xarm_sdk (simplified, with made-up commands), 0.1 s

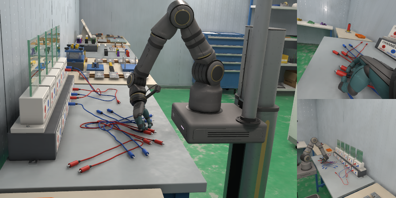R 309 130 6, -45 32 -84, 56 83 1, 5, tips 15 26 90, 16 51 88, 5 36 62. Base. Camera 502 1276 439, -16 -95 -26, -99 15 5
arm.set_servo_cartesian([309.1, 129.9, 5.9, 179.1, -33.1, 146.3])
arm.set_gripper_position(53)
arm.move_thumb(14.8, 26.2, 89.9)
arm.move_index(15.5, 51.1, 88.3)
arm.move_middle(5.4, 36.5, 61.9)
base.move(0.0, 0.0, 0.0)

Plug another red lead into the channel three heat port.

arm.set_servo_cartesian([308.7, 130.9, 0.2, 180.0, -33.1, 145.9])
arm.set_gripper_position(11)
arm.move_thumb(14.8, 30.2, 87.9)
arm.move_index(15.5, 50.1, 89.2)
arm.move_middle(5.3, 36.5, 59.3)
